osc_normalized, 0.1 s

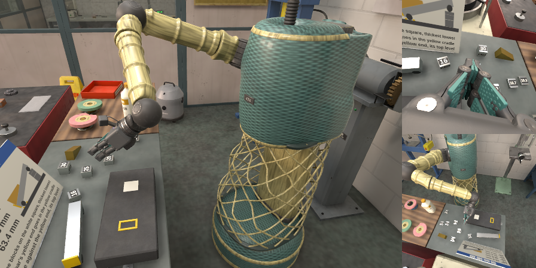R 803 -19 125, 66 -39 -64, -52 -86 0, 0. Camera 835 694 598, -43 -73 -53, -87 50 2

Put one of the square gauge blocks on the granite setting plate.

[0.020, -0.044, -0.018, 0.001, 0.001, 0.056, 0.46]
